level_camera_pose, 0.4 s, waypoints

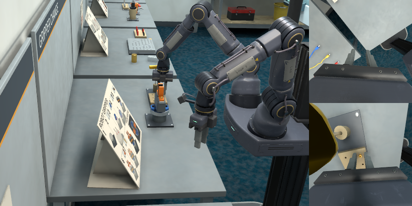R 82 885 1977, 0 100 0, 100 0 -3, 22. L 197 716 1183, 0 100 1, 59 -1 81, 32. Base. Camera 921, 2 43 90, 100 -5 0
R520721744500600500600500497022 L549679546500600501559499581032 B500500500

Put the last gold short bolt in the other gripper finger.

R520721744500600500600500497000
